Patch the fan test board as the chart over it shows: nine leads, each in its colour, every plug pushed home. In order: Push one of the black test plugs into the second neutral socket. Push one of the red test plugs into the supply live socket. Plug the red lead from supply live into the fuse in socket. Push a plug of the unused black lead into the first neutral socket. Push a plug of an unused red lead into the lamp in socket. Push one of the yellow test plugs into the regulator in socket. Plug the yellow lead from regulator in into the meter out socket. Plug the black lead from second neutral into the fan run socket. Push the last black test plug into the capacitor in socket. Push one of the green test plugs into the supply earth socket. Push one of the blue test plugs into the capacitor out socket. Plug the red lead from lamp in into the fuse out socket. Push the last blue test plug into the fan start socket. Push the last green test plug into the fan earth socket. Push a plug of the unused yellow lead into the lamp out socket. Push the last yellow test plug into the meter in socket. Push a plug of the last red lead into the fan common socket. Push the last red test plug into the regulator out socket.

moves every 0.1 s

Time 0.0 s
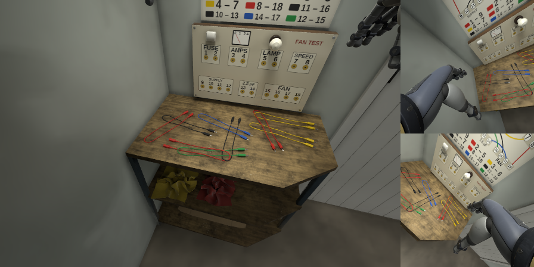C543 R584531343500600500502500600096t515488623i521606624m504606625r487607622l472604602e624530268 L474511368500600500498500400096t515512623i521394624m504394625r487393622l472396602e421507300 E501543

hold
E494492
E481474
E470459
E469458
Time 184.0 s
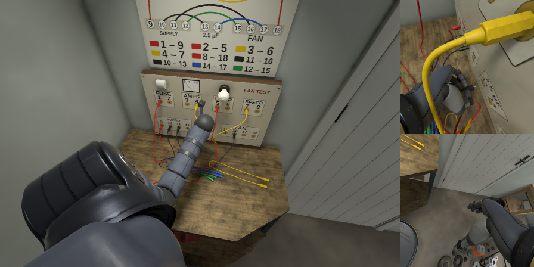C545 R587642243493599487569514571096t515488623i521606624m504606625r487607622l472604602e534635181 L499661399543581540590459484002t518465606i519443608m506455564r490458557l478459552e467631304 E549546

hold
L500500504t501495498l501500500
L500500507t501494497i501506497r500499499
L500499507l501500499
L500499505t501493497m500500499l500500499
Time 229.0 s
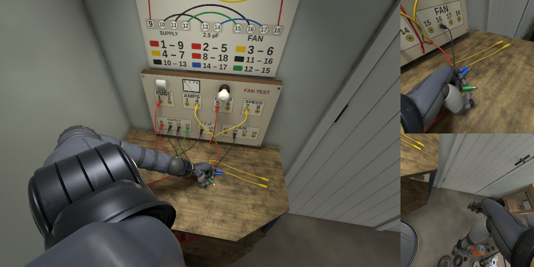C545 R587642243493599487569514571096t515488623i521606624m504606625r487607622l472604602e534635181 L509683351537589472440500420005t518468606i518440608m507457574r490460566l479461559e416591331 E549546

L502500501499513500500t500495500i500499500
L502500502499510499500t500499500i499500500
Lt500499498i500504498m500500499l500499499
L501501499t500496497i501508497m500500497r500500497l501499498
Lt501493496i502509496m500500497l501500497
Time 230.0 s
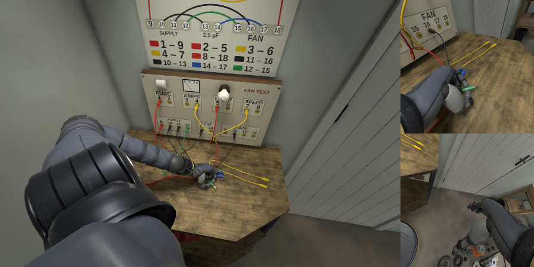C545 R587642243493599487569514571096t515488623i521606624m504606625r487607622l472604602e534635181 L510681346533588467429500430001t518466606i519443608m507457568r490460560l479461554e418586335 E549546

L504495472500507500500
L504499473500506500500m500500497r500499498l500499498
L504502475499505500500
L503505480499505500500
L502507486i502509496m500499498r499499499l500499499
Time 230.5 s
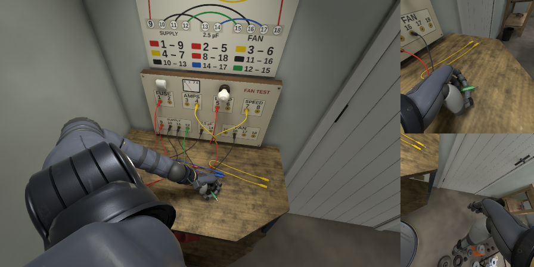C545 R587642243493599487569514571096t515488623i521606624m504606625r487607622l472604602e534635181 L512681333529588463422500438001t518466606i519443608m507457565r491460558l479460552e417588335 E549546

L501506492500502500500
L501503496
Lt501490495m500499499r500499499l500499499
hold
L500500500
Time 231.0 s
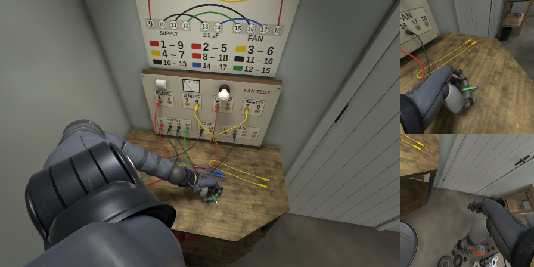C545 R587642243493599487569514571096t515488623i521606624m504606625r487607622l472604602e534635181 L512683331529588463421500439002t518466607i520443608m507455563r490458556l478458551e418589334 E549546

Li500509495r500498499
Lr500499500
Lt500494497i500505497m500501503r500500502l500501501
Lt500499499i500498499m500501506r500501504l501502506
Lt500503500i500494500m500501510r500502508
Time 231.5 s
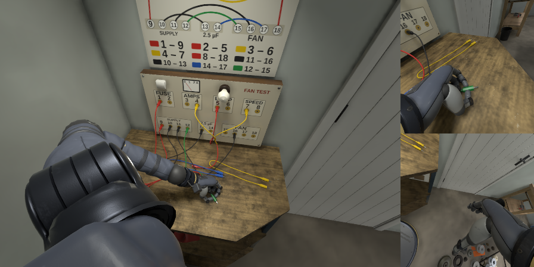C545 R587642243493599487569514571096t515488623i521606624m504606625r487607622l472604602e534635181 L512683331529588463421500439002t518466606i519442608m507456567r490458559l478460554e418589334 E549546

Li499494500m500501509r500501505
Lt500503500
Lr500500502l500500502
Lr500501503
L500498500i500501500r500500502
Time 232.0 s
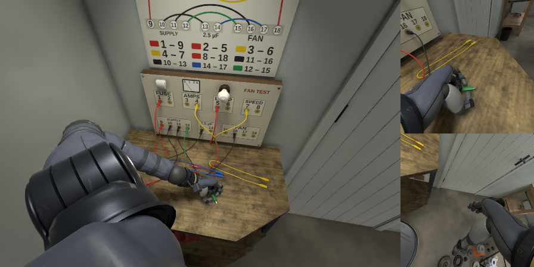C545 R587642243493599487569514571096t515488623i521606624m504606625r487607622l472604602e534635181 L512683331529588463421500439007t518469606i518437608m507457574r490460565l478460558e418589334 E549546

L500489502500498500500r500500502l500500501
L500480507500494500500
L499480515500488500500l500501501e490491497
L499483521500482500500e490496494
L499487524500480500500
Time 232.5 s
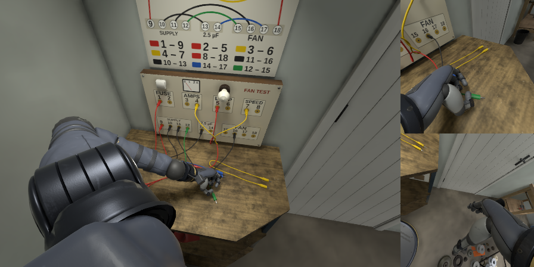C545 R587642243493599487569514571096t515488623i521606624m504606625r487607622l472604602e534635181 L512674337534588468432500426007t518469606i518438608m507457574r490459566l478461559e414586333 E549546

L500489525501480500500
L501492526501478500500
L501495527500476500500
L500501526500478500500
L500506522500482500500
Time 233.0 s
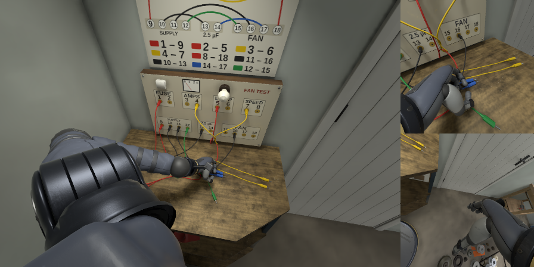C545 R587642243493599487569514571096t515488623i521606624m504606625r487607622l472604602e534635181 L513671353545588485470500405007t518469606i518438608m507457574r490459566l478461560e412591328 E549546

L500506514500488500500
L501503506500494500500
hold
hold
L501501500502500500500
